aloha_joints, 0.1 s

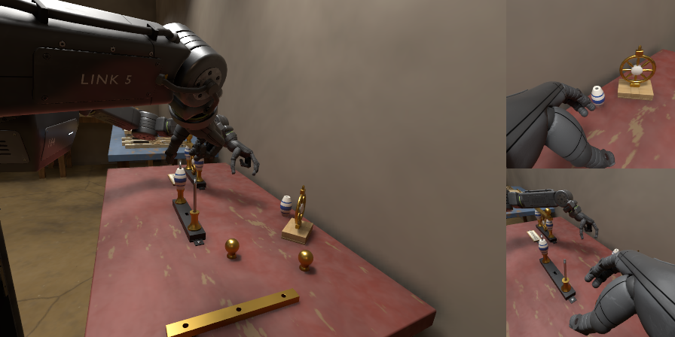R joints 112 86 -105 125 127 -56 3, 371 -208 276, -35 44 -83, 78 63 0, 46, tips 12 10 105, 20 68 105, 5 69 105, -9 34 55, -18 32 50. L joints 54 43 -53 92 70 -54 38, 596 131 140, -11 -50 -86, -99 17 2, 58, tips 13 -4 105, 20 -74 105, 5 -74 105, -8 -34 56, -18 -33 50. Torso joints 720. Camera 336 -674 386, 33 91 -27, 94 -32 7
[0.939, 0.754, -0.933, 1.601, 1.226, -0.948, 0.658, 0.72, 0.013, -0.004, 0.105, 0.020, -0.074, 0.105, 0.005, -0.074, 0.105, -0.008, -0.034, 0.056, -0.018, -0.033, 0.050, 1.950, 1.503, -1.833, 2.188, 2.220, -0.986, 0.054, 0.58, 0.012, 0.010, 0.105, 0.020, 0.068, 0.105, 0.005, 0.069, 0.105, -0.009, 0.034, 0.055, -0.018, 0.032, 0.050, 0.720]

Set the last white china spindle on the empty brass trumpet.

[1.012, 0.577, -0.975, 1.401, 0.974, -0.933, 0.896, 0.72, 0.013, -0.003, 0.105, 0.020, -0.074, 0.105, 0.005, -0.074, 0.105, -0.008, -0.034, 0.055, -0.018, -0.032, 0.050, 1.950, 1.504, -1.833, 2.188, 2.221, -0.987, 0.054, 0.57, 0.013, 0.009, 0.104, 0.020, 0.068, 0.105, 0.005, 0.069, 0.105, -0.009, 0.034, 0.056, -0.017, 0.032, 0.049, 0.719]
